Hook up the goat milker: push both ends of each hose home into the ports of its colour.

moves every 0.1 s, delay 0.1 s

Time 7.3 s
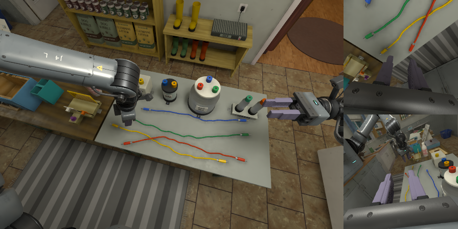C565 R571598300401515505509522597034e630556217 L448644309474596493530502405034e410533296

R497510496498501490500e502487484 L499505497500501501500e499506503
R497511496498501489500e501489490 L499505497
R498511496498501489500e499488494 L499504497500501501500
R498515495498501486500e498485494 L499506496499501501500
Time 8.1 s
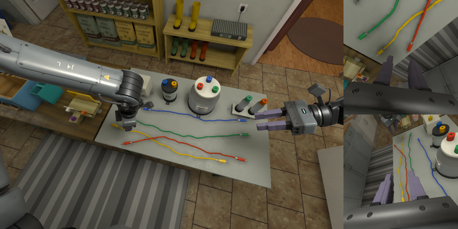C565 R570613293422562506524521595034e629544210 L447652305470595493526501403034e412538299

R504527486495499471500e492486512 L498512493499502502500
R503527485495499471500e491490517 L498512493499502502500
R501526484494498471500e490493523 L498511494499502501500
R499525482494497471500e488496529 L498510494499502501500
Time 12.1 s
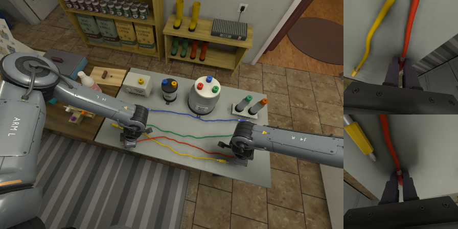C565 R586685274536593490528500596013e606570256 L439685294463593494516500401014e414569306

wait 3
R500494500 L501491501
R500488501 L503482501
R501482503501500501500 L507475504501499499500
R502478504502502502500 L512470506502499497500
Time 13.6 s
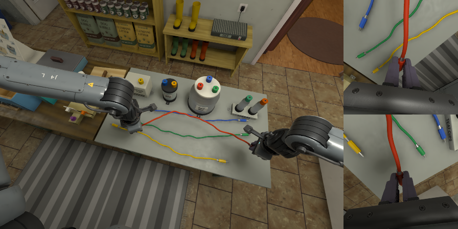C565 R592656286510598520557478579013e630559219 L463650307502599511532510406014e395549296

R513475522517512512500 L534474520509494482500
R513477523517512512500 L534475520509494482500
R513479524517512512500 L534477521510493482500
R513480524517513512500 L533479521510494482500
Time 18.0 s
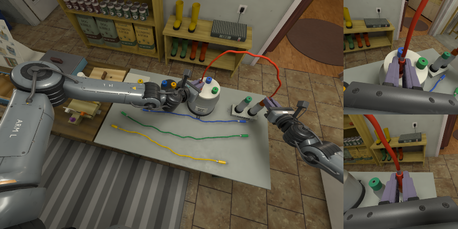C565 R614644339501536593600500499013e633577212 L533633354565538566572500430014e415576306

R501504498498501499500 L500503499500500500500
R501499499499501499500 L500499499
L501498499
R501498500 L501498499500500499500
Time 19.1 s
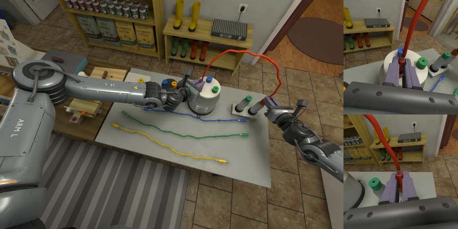C565 R614644339501537593600500498013e633579212 L533633355564537567572500430014e416575306

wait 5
R501500500500500500520 L500500500500500500520
hold
hold
hold
hold
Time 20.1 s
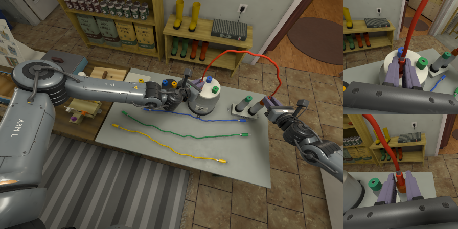C565 R615644339501537593600500498033e633579212 L533633355564538567572500430027e416575306

hold
hold
R498499495 L496499496
R497497488 L489496490500500499500
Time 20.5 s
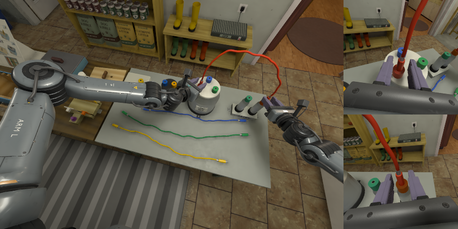C565 R614644339501537593600500498033e633579212 L533633354564538567572500430034e416575306

R495497480 L480497485
R492498475499499499500 L472500482500500501500
R487500472496497496500 L466503481499503505500
R482502470491493493500 L462506480498506511500
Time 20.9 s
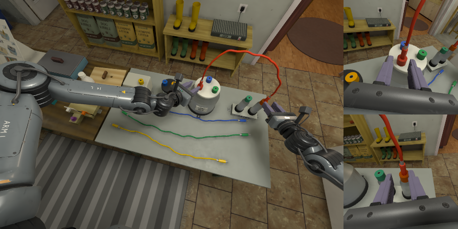C565 R611643328501539592600497500033e635577202 L521633346565540565571501429034e403573303

R479505470487489490500 L460509481497509516500e469479487
R478506472485487488500e501490487 L461512483496511519500e474475487
R477508473484486487500 L460513484495511520500e479477488
R476509475483486486500 L459514485495511521500e482478488
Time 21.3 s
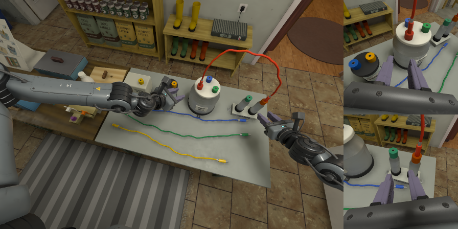C565 R602645316494556583597484518033e635575196 L506636339561557555559513420034e393566299

R476511474482486486500 L458515485494511522500
R476510475483486486500 L458514486494511522500
R476510475483486487500 L458515487495512521500
R476511476482486487500 L457516487495512521500e493492494
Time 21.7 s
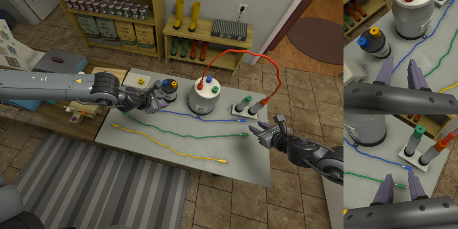C565 R591650305492576564586472543033e635571199 L487642332548578540539522410034e386557294

R475512476482486486500 L457516487495511522500e496496497
R476511477483486486500 L457516489495511522500e500495499
R476512477483486486500e484483551 L457517489495512521500e503499501
R476512478483487486500 L457516489495512521500e503502502
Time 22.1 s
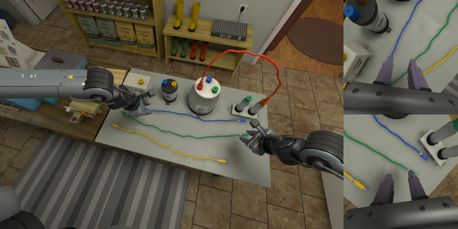C565 R579655292500592538565471570033e631564219 L466651326524594526511524403034e384555292

R476512479483487486500 L457516490495511521500
R476513478482486486500 L458517490495511521500e508503506
R477513479483486486500 L458517491495511521500e508507507
R478513480483487486500e453489556 L458518491496511521500
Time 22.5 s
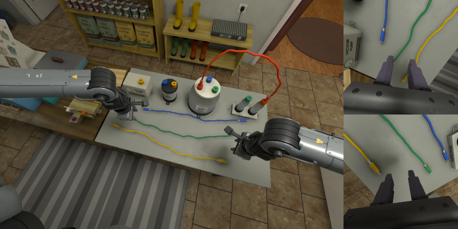C565 R569661283515598515542480588033e617560244 L447658321497599516487516402034e386557293

R479513482484488487500e449489551 L461517492496511520500
R481513484486488488500e446490544 L465516493496510518500
R483514485488490490500e450496535 L469517493497508515500
R484514488490492492500e457503527 L472518494498506512500
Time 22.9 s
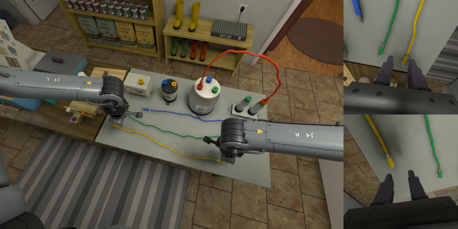C565 R561666276530595500525492597033e599556260 L433665318474596513471506404034e391558296

R487515491493495495500e466503519 L478518496498504508500
R492515494496497498500e478503511 L485518498499502504500
R496511497e490505505 L493513498500501502500
Re496502502 L498505499
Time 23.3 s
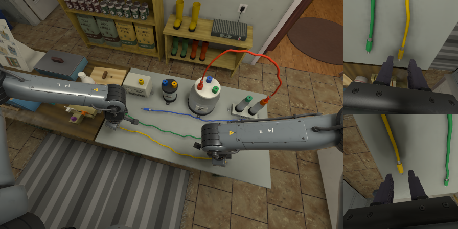C565 R556673272537593493518500598033e583558269 L424673317465593513465500406034e393562298

hold
hold
R501501499 L500501500
R503506499 L498506501
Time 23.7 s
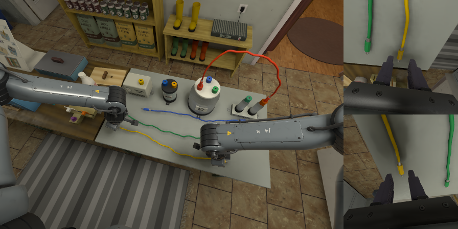C565 R556673273537593493518500598033e583558270 L424673317465593513465500406034e393563298

R505512499 L495512502
R507517499 L493516503500499500500
R508519499 L492518503
R507517498 L493518503
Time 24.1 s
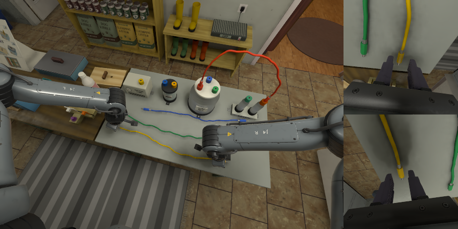C565 R559680272536593493518500598033e584563270 L421680318464593513466500406034e393567298

R506515498e502506500 L494516502e496513498
R505512499e501508500 L496512502e494514498
R503508500 L497508501e495510498
L498504501e497504499
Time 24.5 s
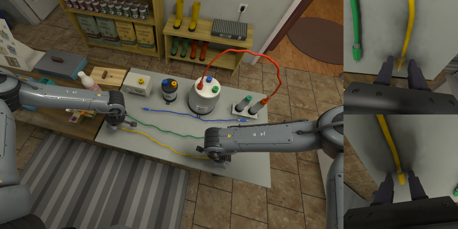C565 R561685272536593493518500598033e585567270 L419686319464593513466500406034e391571298

hold
R500500500
hold
R500500500500500499466 L500500500500500500466
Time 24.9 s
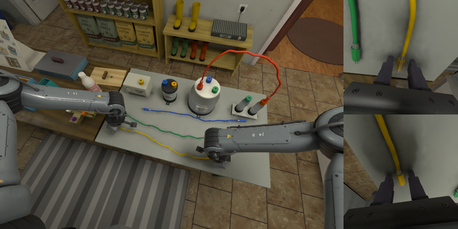C565 R562686271536593493518500598033e585567270 L418686319464593513466500406034e391572298

hold
hold
hold
hold
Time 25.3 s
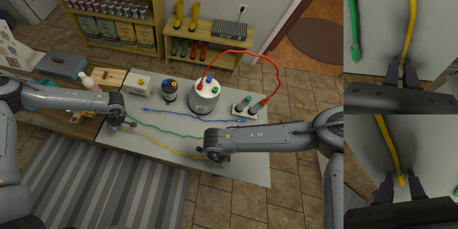C565 R562686272537593493518500598023e584567270 L418686319464593513466500406014e391572298

hold
hold
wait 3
R499491501 L500494500
R498481503500501501500 L501487500500500499500
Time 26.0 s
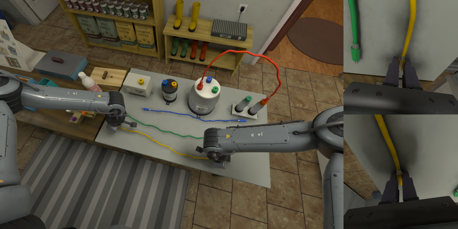C565 R562686271537593493518500598013e584567270 L418686319464593513466500406014e391572298

R495474507502502503500 L502481502501498497500
R492471510504503505500 L503478504502496494500
R490472514507505508500 L504478505504493490500
R489475516510508511500 L504478507505490486500
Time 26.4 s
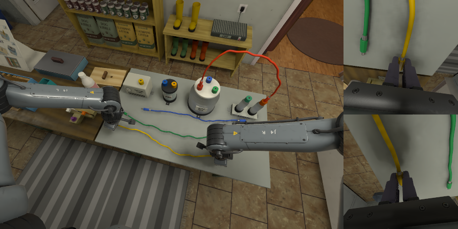C565 R559674275531595497521496598013e590557266 L420677320471595514470505405014e383567292

R488476518512509513500 L505478508506488482500
R487476520512510515500 L506477509507487481500e460504463
R487476521513510516500 L506477510507487481500e464509463
R487477521514510515500 L507477511507487480500
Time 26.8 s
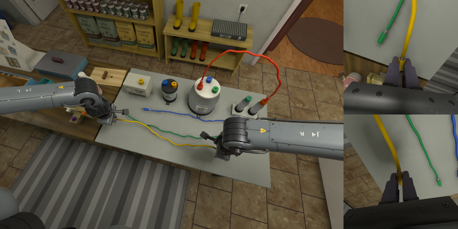C565 R553662283512599511537486592013e604550255 L422666324493598520492520402014e366567277

R486479522513510515500 L506478513507486480500
R486481523513510516500 L506479512507487480500
R487482522514510516500 L507480512508487480500
R486483521514510516500 L507481513508487480500
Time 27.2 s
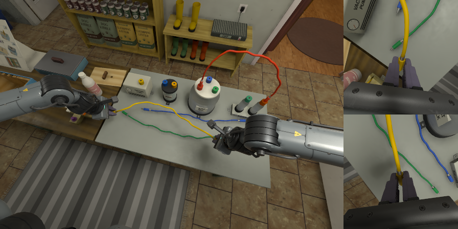C565 R547654293492595531555478580013e614553245 L425657329517593532520528406014e356571262

R486484522513510515500 L507482513507487480500
R486485522513510515500e513512486 L507483514507486480500
R487486522514510516500e512514486 L507485513507486480500
R487487521514510516500 L507486512508487480500
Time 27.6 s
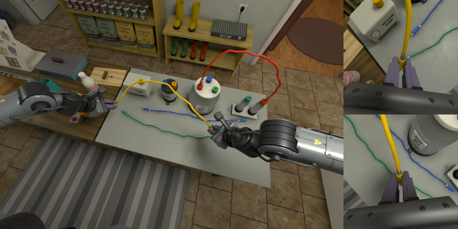C565 R542647302479584549570478568013e619557240 L427650334534582545544529415014e352573253

R487488521514510516500 L507487513508487480500
R487489521514510516500 L506488514507487481500
R487490521514510515500 L506489514507487480500
R486491521514510515500 L507490514508486480500
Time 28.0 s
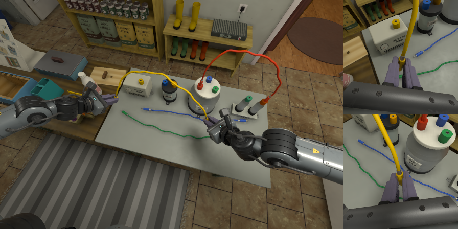C565 R535641313469563572586486549013e623569236 L431643341546562564570518432014e349575245

R486492522514510516500 L507491514508486480500
R484492525513510515500 L509492516507487481500
R476492535509507510500e477518531 L516493523505491487500
R467491547505504505500 L522493530503495493500
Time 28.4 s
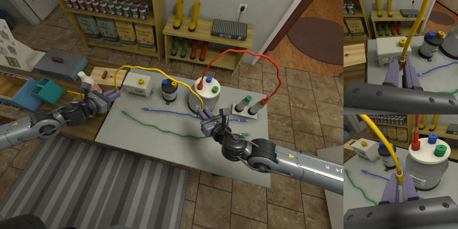C565 R528638323470541586594498534013e618580243 L434640348546541579586502448014e351575252

R463492554503501502500 L526494534502498497500
R463496551 L526498532
R467499546 L523502529
R472502543 L519504527
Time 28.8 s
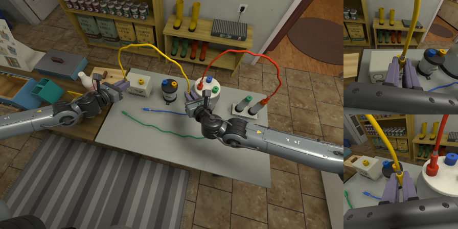C565 R514635343470537588595500532013e606582256 L444638360546537581587500451014e358575265

R478504537 L516505523
R482505531 L513505519
R488507523 L509505514
R492506517 L506504510
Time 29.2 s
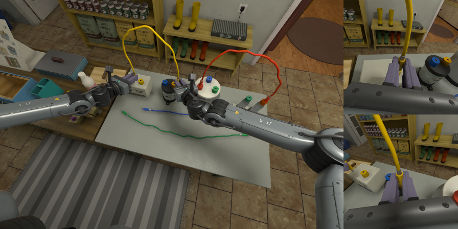C565 R504636361470537588595500532013e592584265 L452640371546537581587500451014e366576277

R496504509 L503503505
L501501501
hold
hold
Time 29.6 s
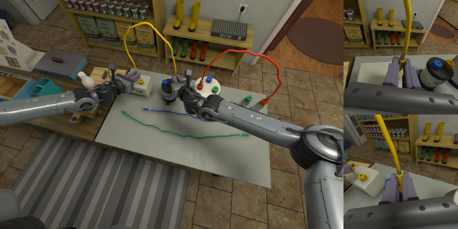C565 R502637365470537588595500532013e587586267 L454642374546537581587500451014e368577279

hold
hold
hold
R499502503 L501502502
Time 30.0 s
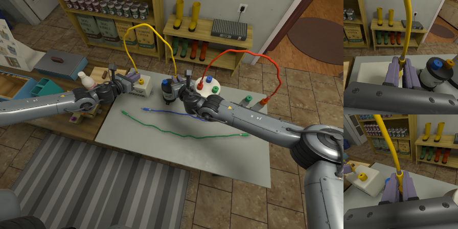C565 R502637365470537588595500532013e587586267 L454642374546537581587500451014e368577279

R498504505 L502505505
R498506505 L502506505
R498507504 L502507503
R499507502 L501507502
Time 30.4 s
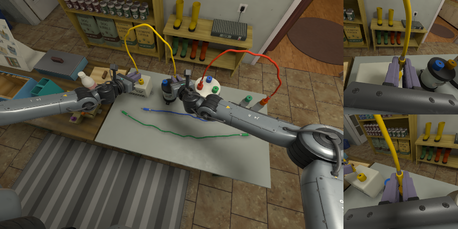C565 R501639367470537588595500532013e585587268 L454644376546537581587500451014e370578281

R500506501 L501506501
R500506501 L500507500
R500507500e497500501 L500509500
R500511499 L500511500
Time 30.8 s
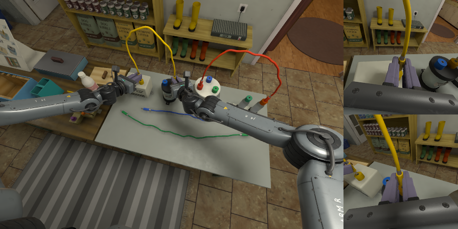C565 R501642368470537588595500532013e584588268 L455646376546537581587500451014e371579282

R500513499499500500500 L499513499499500501500
R501518496497500499500 L498519495497500502500
R503525494495500497500 L497526492495500504500
R503527492495500496500 L496528489494501505500
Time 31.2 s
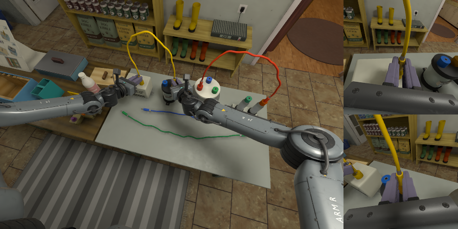C565 R501646368470537588595500532013e583590268 L454650376546537581587500451014e372581283

R504531490494500496500 L495532487493501505500
R505532490493499496500 L494534487492500505500
R505530490
R504526491494500496500 L495528488493499505500
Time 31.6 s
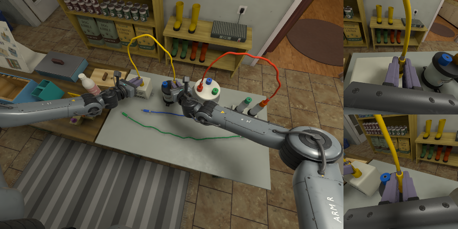C565 R501648367470537588595500532013e583591267 L454652376546537580587500450014e372582282

R503523492495500497500 L496524490494499504500
R502515494497500498500 L498516493496500503500
R501508497498501498500 L499509496498500502500
R501503498499501499500 L500503498499500501500
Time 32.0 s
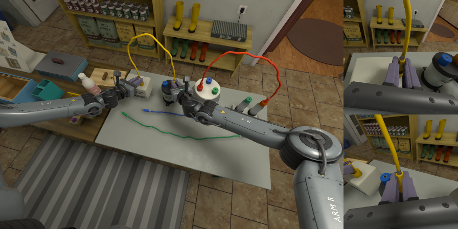C565 R501647367470537588595500533013e584591267 L454652376546537581587500450014e372582282

R500499499 L501499499
R500498499 L501498499500499501500
R500498499500500500500
L501498499500500500500
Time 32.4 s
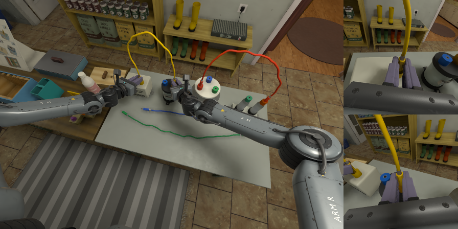C565 R501647368470537588595500532013e583590268 L454651376545537581587500451014e372581283

hold
R500500500 L500500500
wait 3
R500500500500500500521 L500500500500500500521
hold
hold
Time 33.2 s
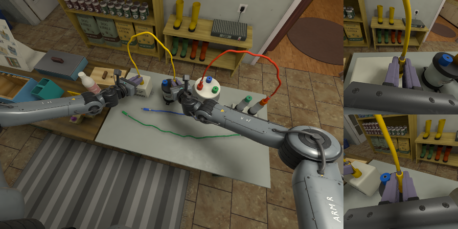C565 R501647368470537588595500532013e583591268 L454651376545537581587500451014e372582283

hold
hold
hold
R501501499
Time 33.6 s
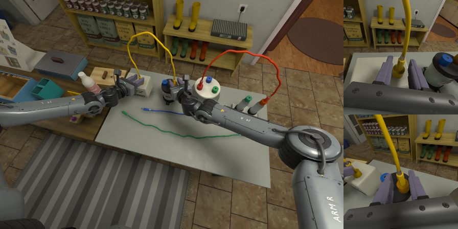C565 R501647368470537588595500532034e583591268 L454651376545537581587500451035e372582283

R503498493 L499499497
R506494485 L497497493
R510493477 L496497489
R514494471499499499500 L495498487499501501500
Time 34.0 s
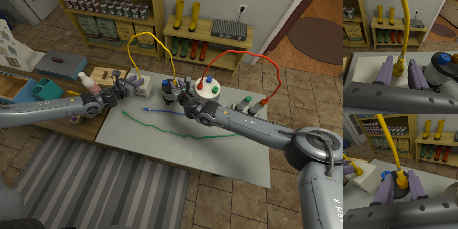C565 R503645363470537588595500532034e586590267 L454650374545537581587500451035e371581282

R518495468496495495500 L495499485497504505500
R520495467493491491500 L497500483495507510500
R522497468490488488500 L499501482493509515500
R524500469489487486500 L500503481492511517500
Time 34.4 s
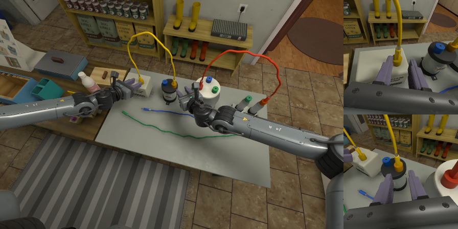C565 R512643347466549580590492543034e602580259 L452650366546549574582509443035e366577277

R518500479492491490500 L500502488494508512500
hold
R500501499 L500501499
hold
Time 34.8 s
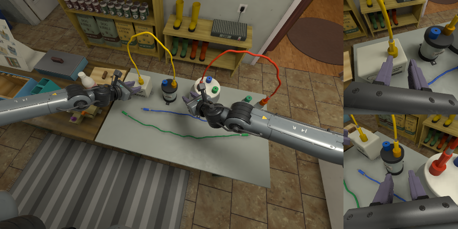C565 R517643341464557574585488551034e606576256 L452651363545558568576514437035e365574276

R501500499499499499507 L500501499500500501500
R511501490496495494500 L502503494497504507500
R524502479491489489500e512475490 L505505486493510514500
R532503474488486486500 L508506483491512518500
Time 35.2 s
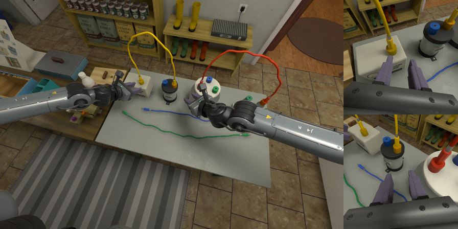C565 R520643338464563569581485556034e607574255 L452652361544564563572518433035e366574277

R535504474488486485500 L508508484491512520500
R536507475488486484500 L508509486490512520500
R537507478487485484500 L508510487490512519500e531482527
R538508481487485484500 L508510488491512520500
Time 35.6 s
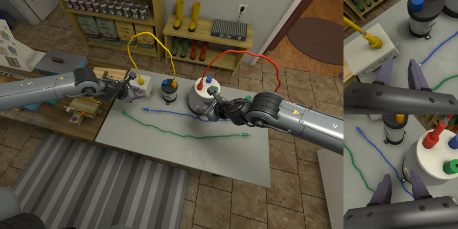C565 R538646326469584545559480578041e612560249 L456656353531585543548525416035e376565288

R540510482487485484500 L509510489491512520500
R540512484488486484500e492483504 L510511490491512519500
R540513488488486484500 L509511491491512520500
R540515491488485484500 L508511493490512520500
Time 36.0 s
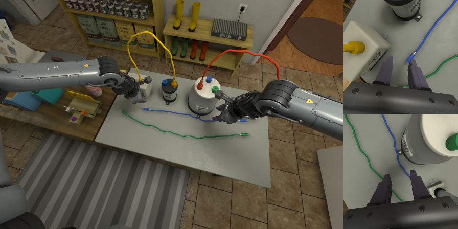C565 R556650319484596523536484592041e610553250 L460660348510596527523524406035e395560299

R540516493488486485500 L509511494490512519500
R539518496488487485500 L508512494491512519500
R537520500489487486500e479507520 L506513494492512519500
R531521505492490490500e487520516 L505512495492511518500
